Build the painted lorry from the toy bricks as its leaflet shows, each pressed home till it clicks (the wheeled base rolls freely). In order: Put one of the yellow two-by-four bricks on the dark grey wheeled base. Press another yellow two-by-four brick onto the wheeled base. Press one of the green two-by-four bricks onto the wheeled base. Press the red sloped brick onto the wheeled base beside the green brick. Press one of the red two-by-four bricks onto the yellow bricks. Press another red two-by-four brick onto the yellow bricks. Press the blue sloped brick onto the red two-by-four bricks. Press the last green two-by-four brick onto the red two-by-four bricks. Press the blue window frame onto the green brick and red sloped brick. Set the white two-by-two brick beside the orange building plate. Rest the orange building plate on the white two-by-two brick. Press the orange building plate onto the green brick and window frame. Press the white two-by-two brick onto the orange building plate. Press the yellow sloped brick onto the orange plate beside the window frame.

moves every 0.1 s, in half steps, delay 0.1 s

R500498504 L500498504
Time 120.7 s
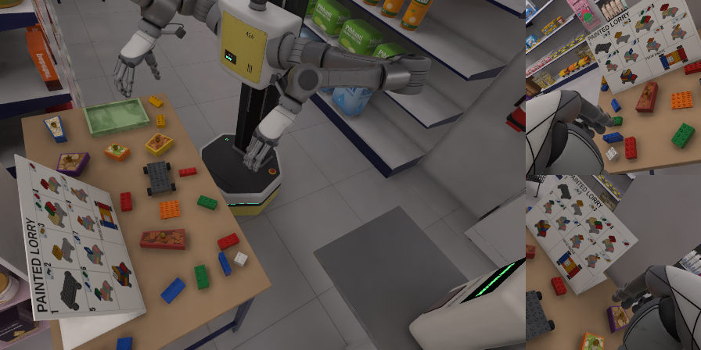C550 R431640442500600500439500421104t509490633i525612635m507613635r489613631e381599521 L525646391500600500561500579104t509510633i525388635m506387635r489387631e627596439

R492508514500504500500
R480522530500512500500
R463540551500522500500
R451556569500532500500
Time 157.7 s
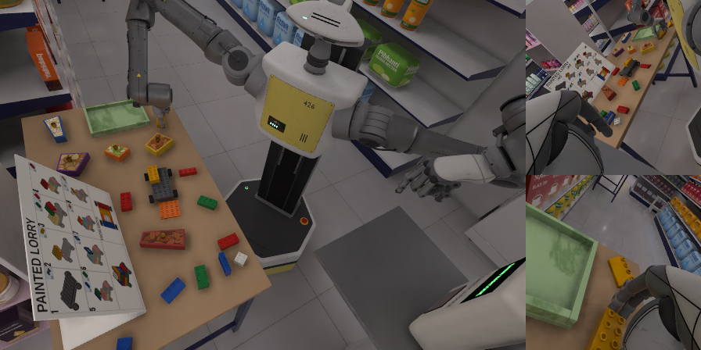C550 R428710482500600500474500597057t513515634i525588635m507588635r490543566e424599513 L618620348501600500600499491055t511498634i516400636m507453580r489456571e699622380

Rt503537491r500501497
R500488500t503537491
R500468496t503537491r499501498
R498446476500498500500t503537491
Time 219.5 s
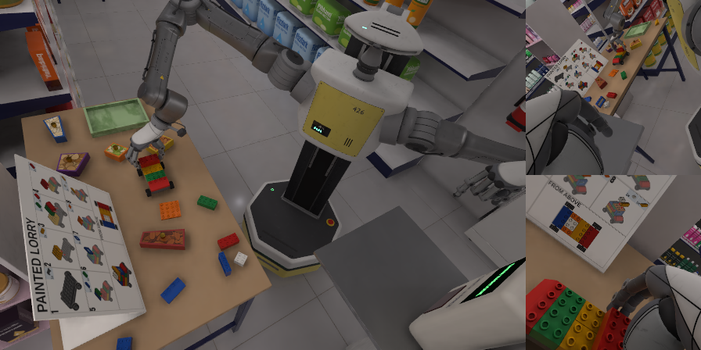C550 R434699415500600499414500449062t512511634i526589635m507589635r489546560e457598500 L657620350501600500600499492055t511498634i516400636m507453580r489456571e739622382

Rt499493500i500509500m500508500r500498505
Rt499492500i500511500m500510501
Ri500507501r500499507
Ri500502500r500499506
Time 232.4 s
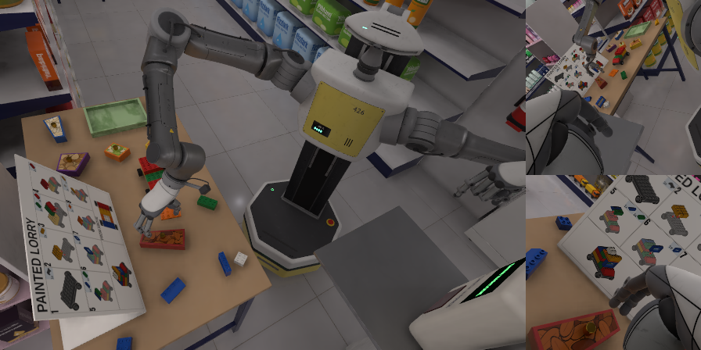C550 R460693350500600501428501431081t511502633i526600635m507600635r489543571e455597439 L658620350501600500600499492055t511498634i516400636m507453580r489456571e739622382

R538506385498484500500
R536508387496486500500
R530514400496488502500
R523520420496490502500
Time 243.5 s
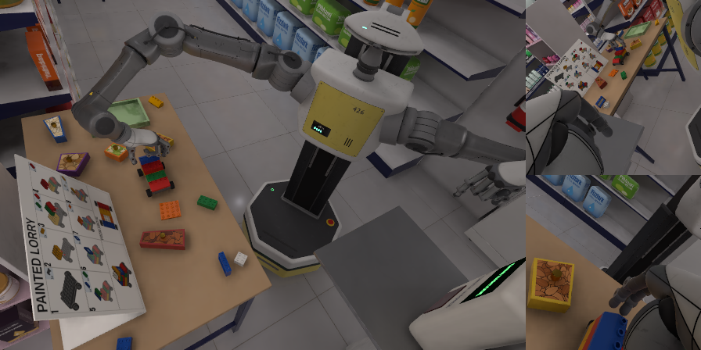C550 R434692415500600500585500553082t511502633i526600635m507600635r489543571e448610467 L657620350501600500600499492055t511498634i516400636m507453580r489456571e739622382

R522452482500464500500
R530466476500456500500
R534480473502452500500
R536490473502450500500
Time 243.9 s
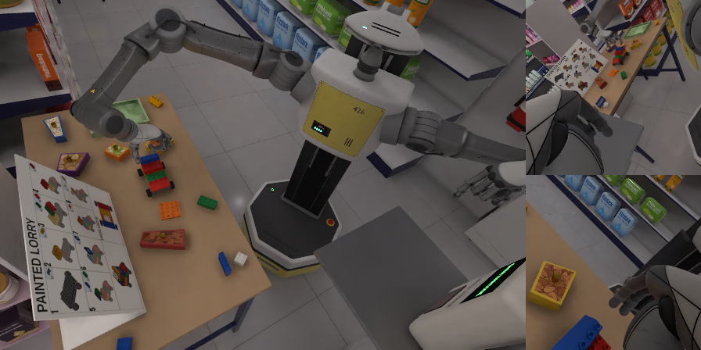C550 R439683410499600500566501575082t511502633i526600635m507600635r489543571e449604464 L658620350501600500600499492055t511498634i516400636m507453580r489456571e739622382

R538496475500448500500
R540500475500448500500
R540500477500450500500
R542502477500450500500
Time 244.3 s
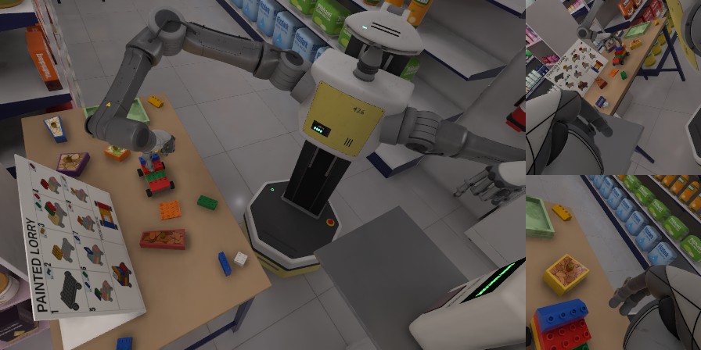C550 R447682404499600500532500595082t511502633i526600635m507600635r489543571e450602457 L658620350501600500600499492055t511498634i516400636m507453580r489456571e739622382

R544504479500450500500e509486462
R548504479502450500500e509486464
R548506481500450500500e508494468
R548508481500452500500e508496468
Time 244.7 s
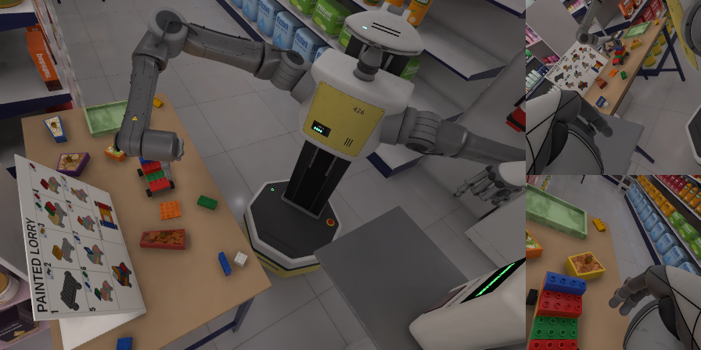C550 R457683399499600500493500600082t511502633i526600635m507600635r489543571e451600450 L658620350501600500600499492055t511498634i516400636m507453580r489456571e739622382

R548508481500452498500e509494466
R548510481500450498500
R548512481500450500500
R548514481500450500500
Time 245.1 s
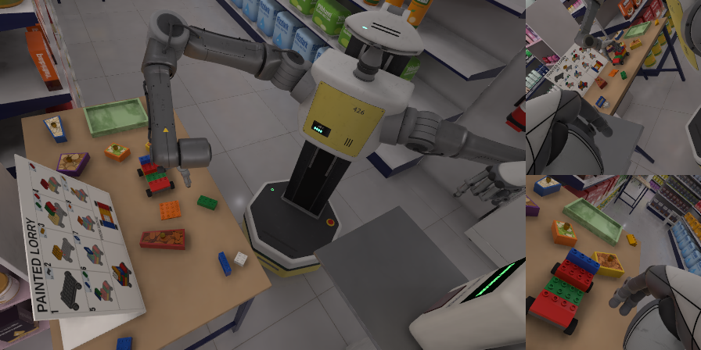C550 R468686395500600500456500590082t511502633i526600635m507600635r489543571e453599443 L658620350501600500600499492055t511498634i516400636m507453580r489456571e739622382

R546516481500450500500
R546518481500450500500
R544520481500450500500
R542524481500450500500
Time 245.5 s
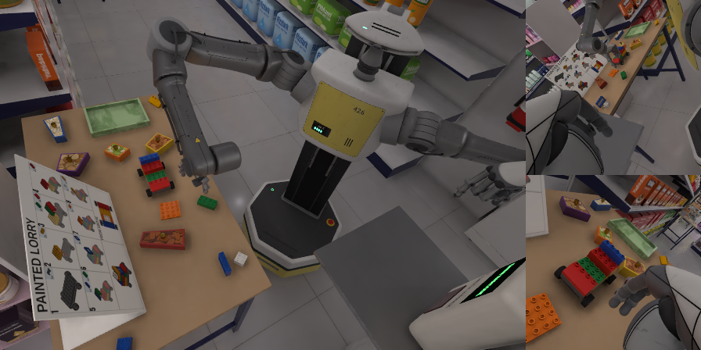C550 R478690390500600500425500566082t511502633i526600635m507600635r489543571e456599434 L658620350501600500600499492055t511498634i516400636m507453580r489456571e739622382

R540528481500452500500e515506460
R536532483500458498500e515504464
R528532490498468498500e512512472
R516528496498480500500
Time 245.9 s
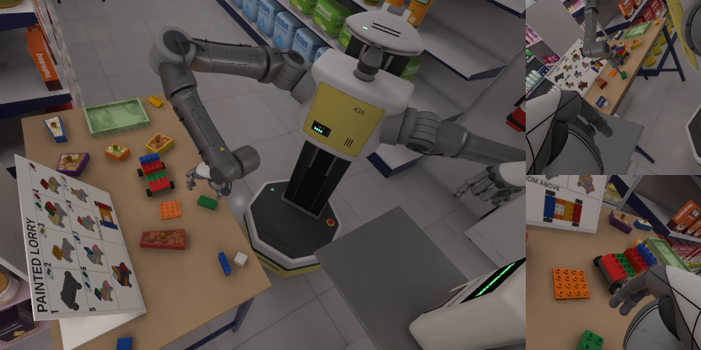C550 R486697386500600501407500537082t511502633i526600635m507600635r489543571e459600425 L658620350501600500600499492055t511498634i516400636m507453580r489456571e739622382

R506520498500490500500
hold
hold
R500502502498500500500t500502500i499498500
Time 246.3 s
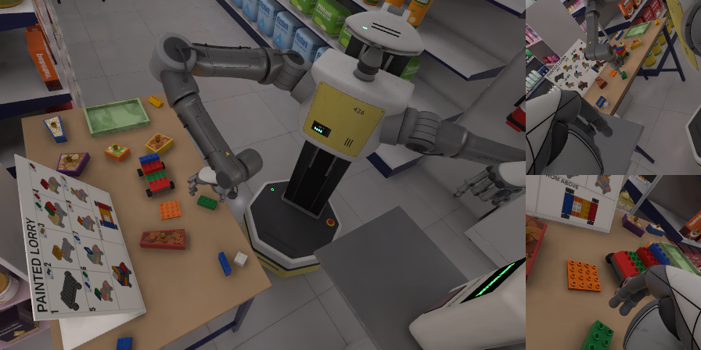C550 R488700385500600501405500530082t511502633i526600635m507600635r489543571e460603422 L658620350501600500600499492055t511498634i516400636m507453580r489456571e739622382

R498516502t501506500i499495500m500496500
R496532504t501507500i500494500m500495500
R498538502498500500500t501507500i500494500m500495500
R498536502t501506500i500494500m500495500
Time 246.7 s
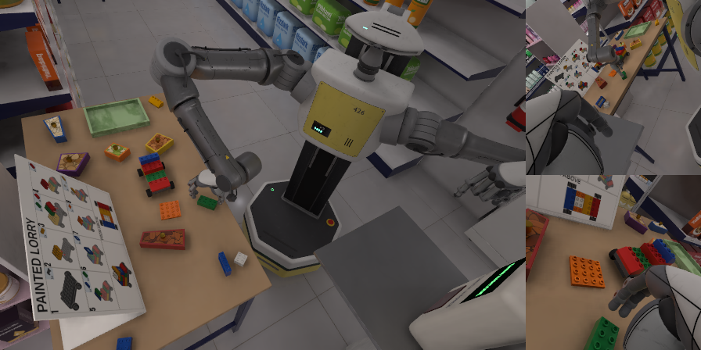C550 R488705385500600500405500530071t512508633i526595635m507596635r489543571e460605422 L658620350500600500600500492055t511498634i516400636m507453580r489456571e739622382

R500524502t501505500i500494500m500495500
R500514502t501505500i500494500m500495500
Rt500500501i500499500m500495500
Rm500500501
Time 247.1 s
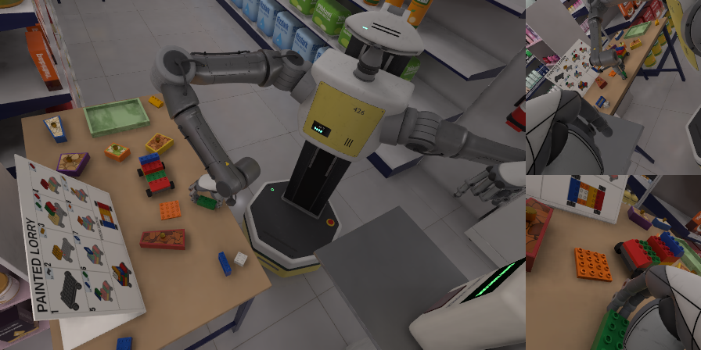C550 R488710385500600499405500530061t512512633i526589635m507590635r489543571e460609420 L658620350500600500600500492055t511498634i516400636m507453580r489456571e739622382

Rt501514499i499493500m500495500r500500499
Rt502529495i499486499m500489498r500500497
Rt503538491i499482498m500483496
R500500504t503536492i499481498r500500497
R498498504t503536491i498479497m499481495r500500497
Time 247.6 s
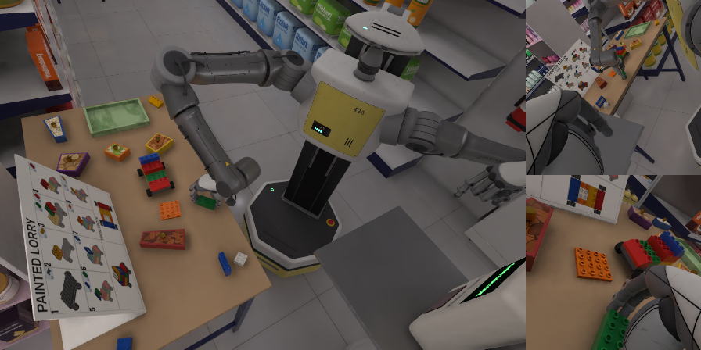C550 R488710385500600499405500530058t513515634i526589635m507589635r489543568e460609420 L658620350500600500600499492055t511498634i516400636m507453580r489456571e739622382

R496480504500498500500t503536491r500500497
R490458506500494500500t503537491r500500497
R466438515500482500500t503537491r500501497
R438424525500468500500t503537491r500501497
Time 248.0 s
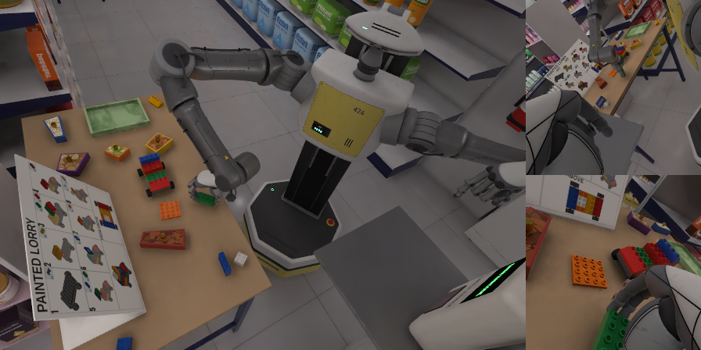C550 R486704385500600499403500526057t513515634i525588635m507589635r489544564e460606422 L658620350501600500600500492055t511498634i516400636m507453580r489456571e739622382

R417430537500458500500t503537491r500501497
R403444541500452500500t503537491r500501498e474452652
R401454544498452500500t503537491m500482496e484464664
R403458545498454500500t503537491r500502499
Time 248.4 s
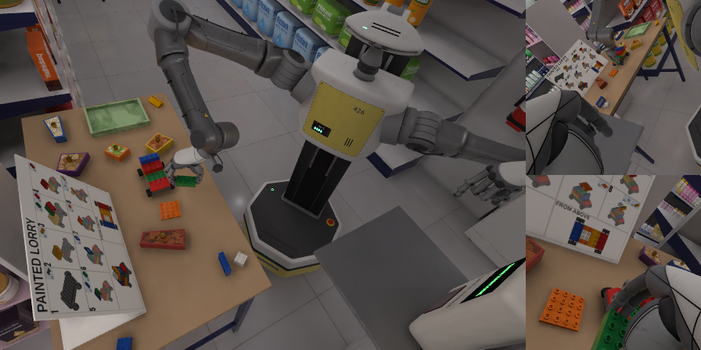C550 R467690393500600499400500493057t513515634i525588635m507589635r489545561e453593450 L658620350500600500600500492055t511498634i516400636m507453580r489456571e739622382

R407464547498456502500t503537491
R411470545498458502500t503537491
R423482541498462502500t503537491
R435494537498468502500t503537491
